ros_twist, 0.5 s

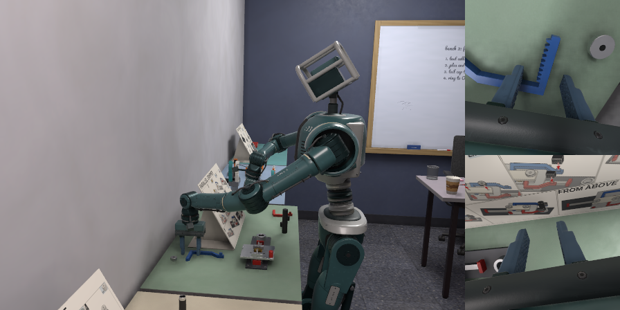R 381 -159 127, 28 7 -96, 6 -100 -5, 38. L 557 149 16, -1 0 -100, 100 -1 -1, 50. Base. Camera 220 1674 703, 11 -98 -19, -99 -12 1

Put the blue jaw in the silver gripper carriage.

right_twist: {linear: {x: 0.000, y: 0.000, z: 0.000}, angular: {x: 0.00, y: 0.00, z: 0.00}}
right_gripper: {position: 0.038}
left_twist: {linear: {x: 0.000, y: 0.000, z: 0.000}, angular: {x: 0.00, y: 0.00, z: 0.00}}
left_gripper: {position: 0.000}
cmd_vel: {linear: {x: 0.000, y: 0.000}, angular: {z: 0.000}}
